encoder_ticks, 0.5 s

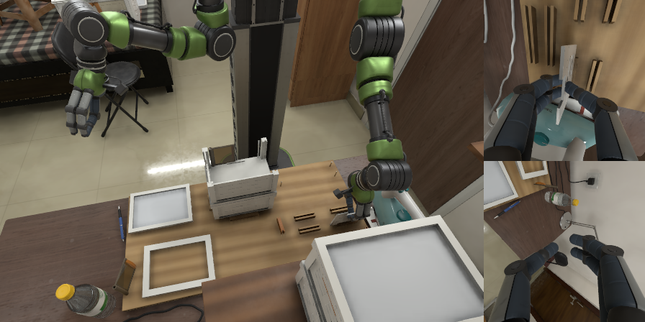R joints 64 -9 129 0 -103 -49, 324 -564 387, 71 -35 -60, 64 -1 77, 17, tips 0 -18 145, 12 16 146, -12 16 147. L joints -11 26 41 5 -93 10, 557 124 90, 24 0 -97, -97 1 -24, 0, tips 0 8 143, 12 -7 146, -12 -7 146. Torso joints 830. Base. Camera 833 -278 842, -59 12 -80, 21 98 -1
2779,1947,3520,2053,875,1492,17,0,-18,145,12,16,146,-12,16,147,1921,2345,2515,2100,992,2158,0,0,8,143,12,-7,146,-12,-7,146,830,0,0,2048

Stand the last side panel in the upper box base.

2780,1946,3520,2053,875,1491,17,0,-18,145,12,17,146,-12,17,147,1912,2292,2688,2106,889,2200,0,0,-23,123,12,18,131,-12,20,131,830,0,0,2048
